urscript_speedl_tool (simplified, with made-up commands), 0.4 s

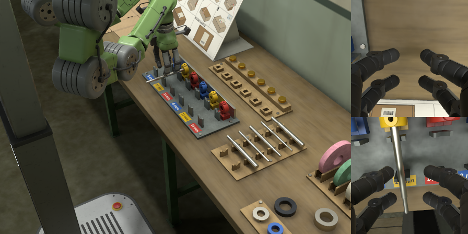R -69 909 1330, 0 100 0, 41 0 -91, 34, tips 18 -25 147, 18 25 147, -18 25 147, -18 -25 147. L -96 903 1547, 0 100 -1, -48 1 88, 24, tips 18 20 147, 18 -20 147, -18 -20 147, -18 20 146. Base. Camera 1001, -3 65 76, 100 4 0

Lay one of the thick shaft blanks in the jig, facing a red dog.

right: speedl(in_tool([0.079, 0.192, -0.003, -0.01, 0.01, 0.70]), a=5)
right: rq_move(186)
right: set_thumb([0.000, 0.000, 0.000])
right: set_index([0.000, 0.000, 0.000])
right: set_middle([0.000, 0.000, 0.000])
right: set_ring([0.000, 0.000, 0.000])
left: speedl(in_tool([0.000, 0.000, 0.000, 0.00, 0.00, 0.00]), a=5)
left: rq_move(207)
left: set_thumb([0.000, 0.000, 0.000])
left: set_index([0.000, 0.000, 0.000])
left: set_middle([0.000, 0.000, 0.000])
left: set_ring([0.000, 0.000, 0.000])
set_base([0.000, 0.000, 0.000])
